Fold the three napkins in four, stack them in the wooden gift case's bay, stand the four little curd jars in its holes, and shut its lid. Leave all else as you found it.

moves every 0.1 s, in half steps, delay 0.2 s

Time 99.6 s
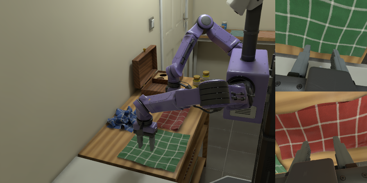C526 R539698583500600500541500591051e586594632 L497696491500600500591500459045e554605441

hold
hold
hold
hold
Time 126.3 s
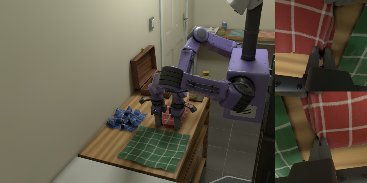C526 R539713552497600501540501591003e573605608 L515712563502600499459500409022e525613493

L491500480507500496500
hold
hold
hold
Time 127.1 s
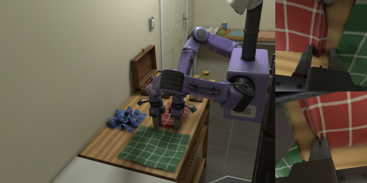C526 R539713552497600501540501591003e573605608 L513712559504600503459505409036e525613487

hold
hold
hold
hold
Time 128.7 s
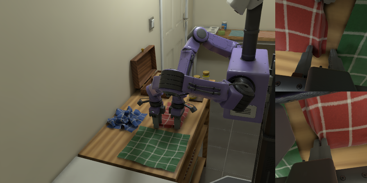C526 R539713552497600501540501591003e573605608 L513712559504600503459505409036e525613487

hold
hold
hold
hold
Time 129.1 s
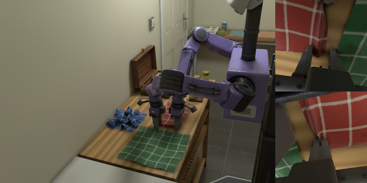C526 R539713552497600501540501591003e573605608 L513712559504600503459505409036e525613487

hold
hold
hold
L502500499
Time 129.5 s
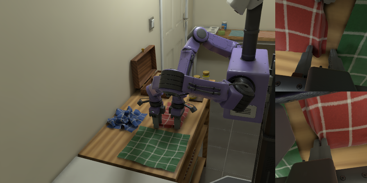C526 R539713552497600501540501591003e573605608 L513712559504600503459505409036e525613487

L503500498501500502500
hold
L503500498
hold
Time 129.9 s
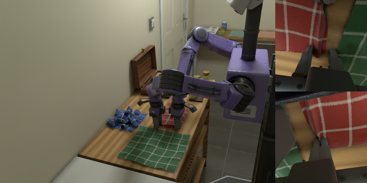C526 R539713552497600501540501591003e573605608 L514712559504600503459505409036e525613487

hold
hold
hold
hold
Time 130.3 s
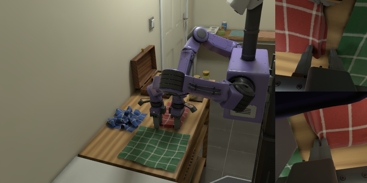C526 R539713552497600501540501591003e573605608 L514712559504600504459505409036e526613487

L498504501
L498506501
L500510500
L500510500500500500496
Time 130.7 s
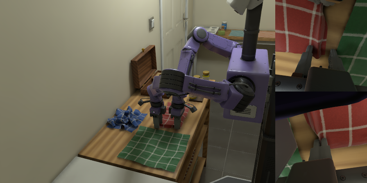C526 R539713552497600501540501591003e573605608 L514712559504600504459505409036e526613487

L501510502
L502512503502498499495
L503510505
L504508507501500497495
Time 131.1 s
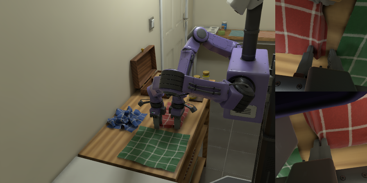C526 R539713552497600501540500591003e573605608 L514713559503600504459505409033e525613487

L505508509
L504508511503500496492
hold
L503506505503500498497
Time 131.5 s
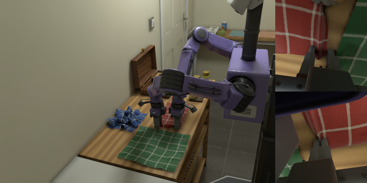C526 R539713552497600501540500591003e573605608 L514713559503600504459505409020e525613488

L503508505
L504508507502500499495
hold
L502506508501500497496
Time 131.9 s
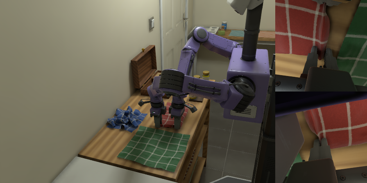C526 R539713552497600501540500591003e573605608 L515713560504600505460506409014e525614488

L501508506
L501508506501500497497
L501508506
L501508506502500499497
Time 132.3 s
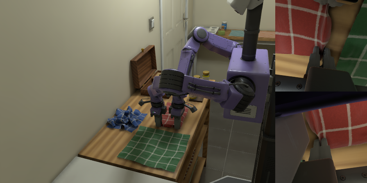C526 R539713552497600501540501591003e573605608 L515713561504600505460507409007e525614488

L501506506
L503506505
L503506505
L504508507502500499500
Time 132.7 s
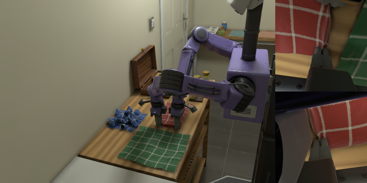C526 R539713552497600501540501591003e573605608 L515713562505600506460507409003e525614488

L501506506
hold
hold
hold
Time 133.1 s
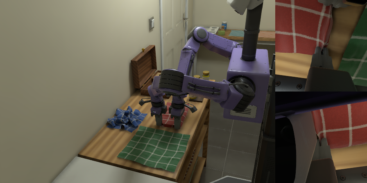C526 R539713552497600501540500591003e573605608 L516713562505600507460508409003e525614489

hold
hold
hold
hold
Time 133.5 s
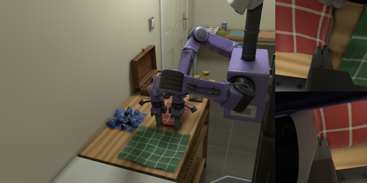C526 R539713552497600501540500591003e573605608 L516713563505600507460508409003e525614489

R501500502 L500500500
R501492502 L500494500
R501484502 L498484501
R500476500 L498476501
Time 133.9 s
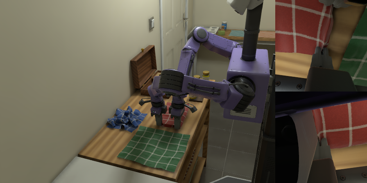C526 R539713552497600501540500591003e573605608 L516713562505600507460508409002e525614488

R500472500 L501472502
R500476500 L503476501
R500484500 L500484500
hold
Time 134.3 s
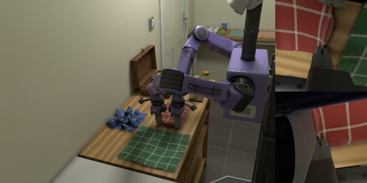C526 R539709552497600501540500591003e575603609 L516709563505600507460508409002e526612488

hold
hold
hold
hold
